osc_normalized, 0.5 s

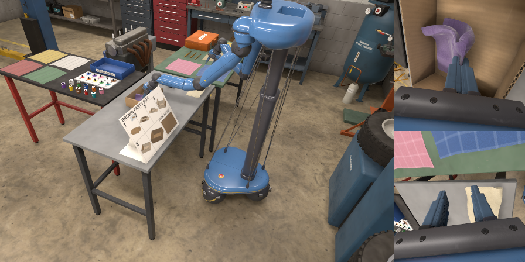R 460 -349 163, 42 0 -91, -91 1 -42, 41. L 740 232 55, 52 0 -86, -86 0 -52, 3. Base. Camera -237 1626 1093, 28 -73 -62, -91 -40 6

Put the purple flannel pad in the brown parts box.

[0.000, 0.000, 0.000, 0.000, 0.000, 0.000, 0.13, -0.074, 0.001, -0.054, -0.004, 0.140, -0.001, 1.00, 0.000, 0.000, 0.000]
